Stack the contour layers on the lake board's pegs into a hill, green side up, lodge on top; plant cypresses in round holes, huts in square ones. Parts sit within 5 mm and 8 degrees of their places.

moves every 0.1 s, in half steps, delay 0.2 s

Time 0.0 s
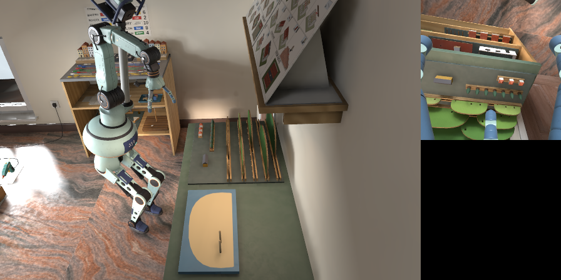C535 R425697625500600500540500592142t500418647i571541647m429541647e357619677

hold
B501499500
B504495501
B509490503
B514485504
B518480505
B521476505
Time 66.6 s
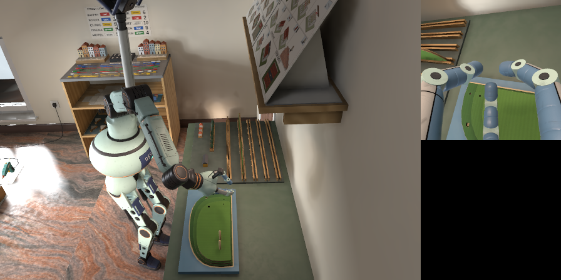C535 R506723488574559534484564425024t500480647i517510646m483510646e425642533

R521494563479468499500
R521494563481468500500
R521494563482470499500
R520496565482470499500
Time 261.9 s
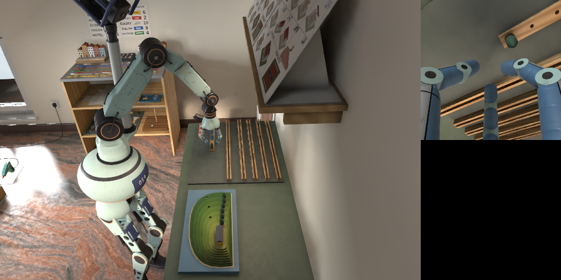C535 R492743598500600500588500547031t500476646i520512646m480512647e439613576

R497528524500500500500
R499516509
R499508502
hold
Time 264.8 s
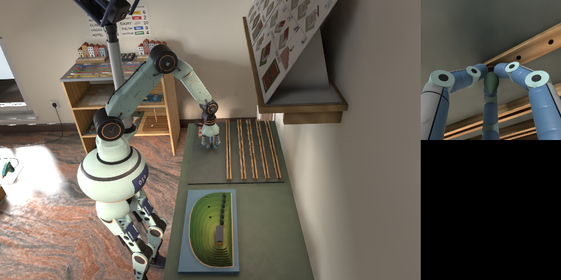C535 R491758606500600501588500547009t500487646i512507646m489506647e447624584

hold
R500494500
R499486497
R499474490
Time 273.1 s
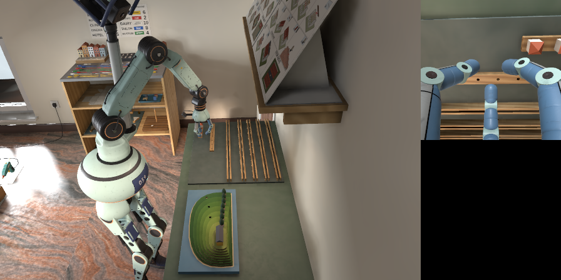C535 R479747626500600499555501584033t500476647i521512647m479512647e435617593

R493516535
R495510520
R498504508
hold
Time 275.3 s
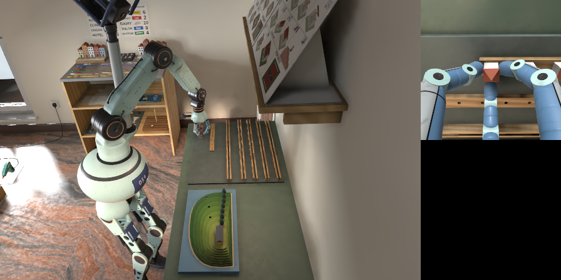C535 R477758640500600500553500585021t500482647i517510647m484509647e438626604

Rm505497500
Rt500500499i500499499m505497500
Rt500504498i497497498m502499498
Rt500507497i492495496m505497496
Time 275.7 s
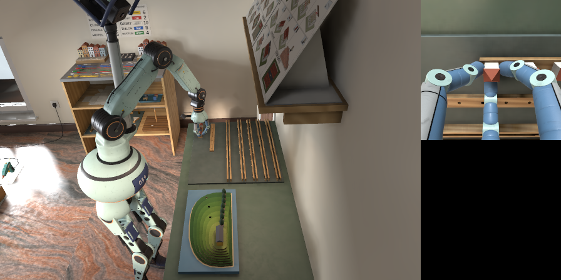C535 R477758640500600500553500585017t500482648i516510647m489506647e438626604

Rt500508497i491494496m506497496
hold
hold
R500494500
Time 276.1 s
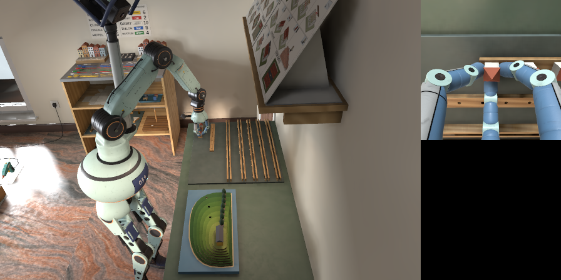C535 R477758640500600500553500585013t500484647i515510647m491505646e438626604

R499488497
R498476487
R497466473
R498460448
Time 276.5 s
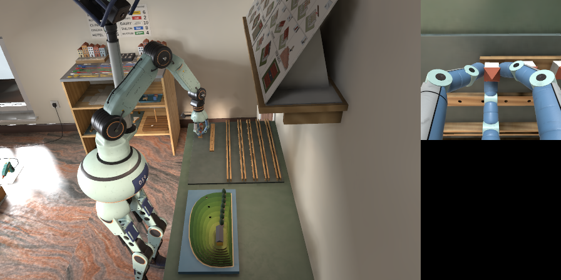C535 R477757640500600500553500585013t500484647i515510647m491505646e438625604

R498460425
R500464405
R503470397i492493496m506496497
R505476394t500507497i491492495m507496496
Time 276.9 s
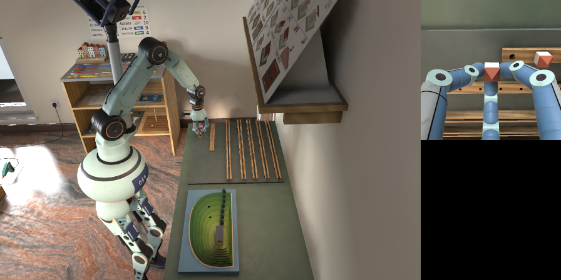C535 R476749629501600500553499585013t500484647i515510647m491505646e435617595

R505482394t500508496i490492494m508495495
R505484394
R506486392i490492495m507496496
R505488389t500508497
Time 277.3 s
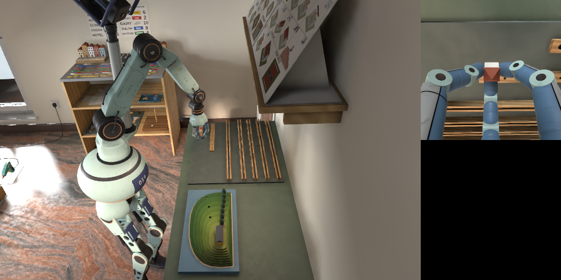C535 R477743606501600501553499585013t500484647i515509647m492505646e432610581

R506488392
R507488390
R508492393
R509494391497498501500
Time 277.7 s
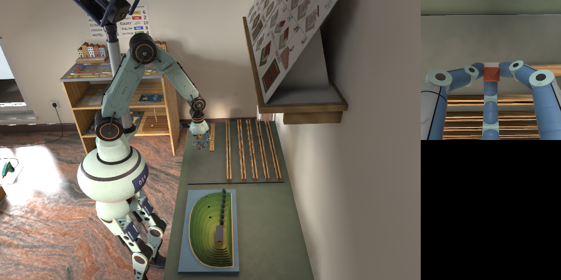C535 R478740582501600501553499585013t500484647i515509647m492505646e430606568

R509494391
R509494391
R509494391
R510496389
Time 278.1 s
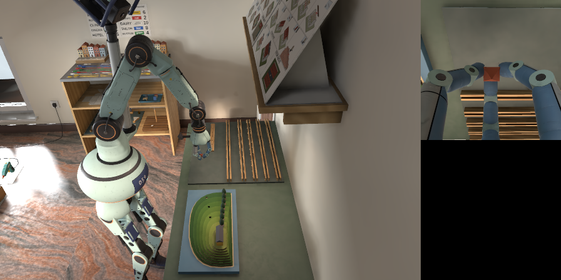C535 R479738558500600501553499585012t500484647i515509647m492505646e429605557

R510498389
R510500392
R511502391
R512504389
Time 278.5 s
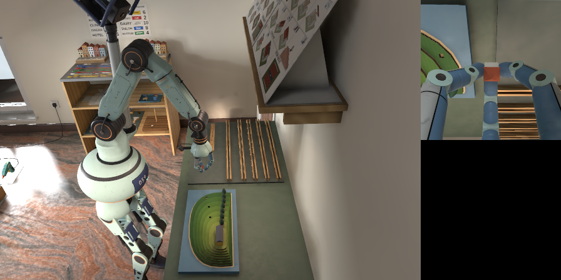C535 R481737534500600501553499585012t500484647i515509647m492505646e429606547

R512506389
R512506393
R514508394
R514512397
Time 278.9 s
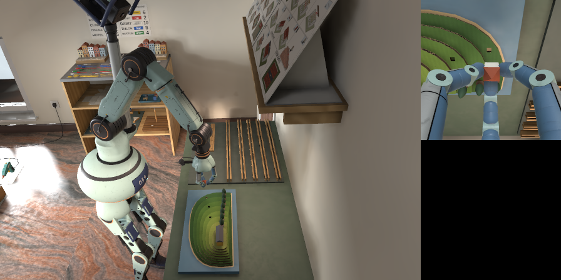C535 R483738510500600501553499585012t500484647i515509647m492505646e432610536

R514516401
R514518418
R512516437t501509496i490491494m506497497
R507512460
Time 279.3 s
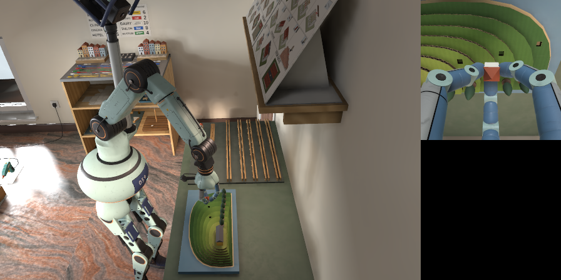C535 R486740487500600501553499585012t500484647i515509647m492505646e435617524

R503508479t501508497i492492495m504498498
R503504490t501507497i493493496m503499498
Rt501506497
Rt501507497m503499499
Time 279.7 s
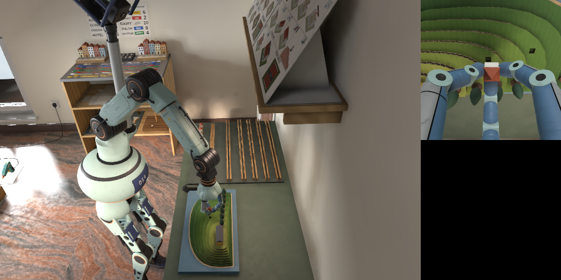C535 R487743477500600500553500585013t500484647i515509647m491505646e437622518

Ri492493496
hold
R500502500499500502500
R500506500
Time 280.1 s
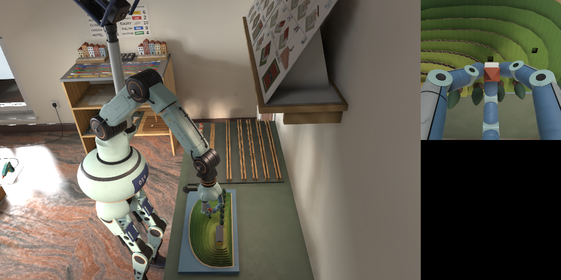C535 R487743477500600500553500585013t500484647i515509647m491505646e437623518

R500508500500500504500
R500508500
R501508498500500504500
R498510499
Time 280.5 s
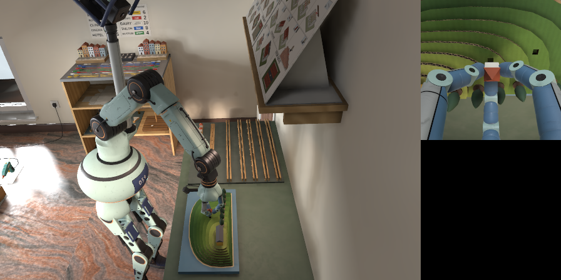C535 R487744477498600500553501585013t500485647i515510647m491505646e438624518

R500510500499500502500
R500510500499500502500
R500510500
R500508500
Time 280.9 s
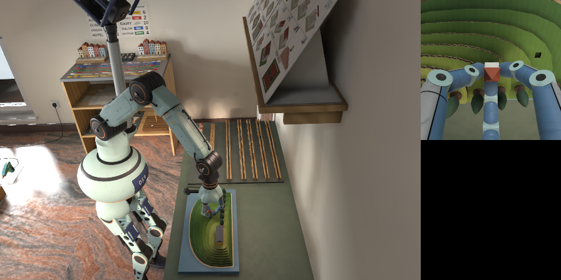C535 R487746477496600499553503585013t500485647i515510647m491505646e439625517

R500508500
R500506500
R500504500
hold
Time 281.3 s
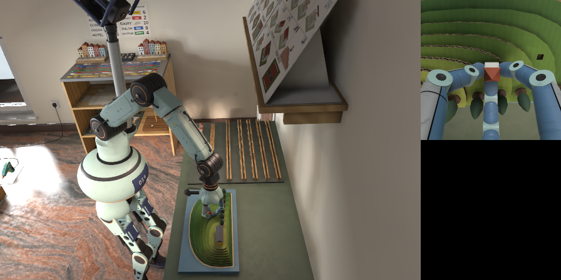C535 R487748477495600499553503585013t500485647i515510647m491505646e440626517

hold
hold
Rt500503499i496496498m502499499
Rt500499500i499500500m501500500
Rt500498500i502501500m498501500
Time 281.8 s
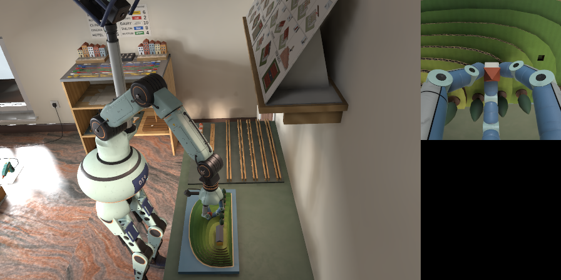C535 R487749477495600499553503585013t500485647i515510647m491505646e440627517

Rt500496500i504502500m496502500
Rt500494500i506503500m490506500
Ri505502499m491505500
Rt500498499i501500499
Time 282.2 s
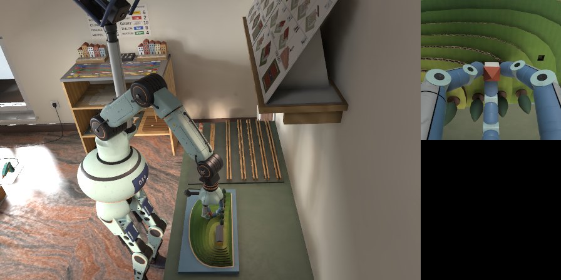C535 R487749477495600499553503585017t500482647i517511647m490506646e440627517

Ri499498500m495502501
R500498500t500494500i505502500m488506501
R500496500m487506501
R500488500m487506500
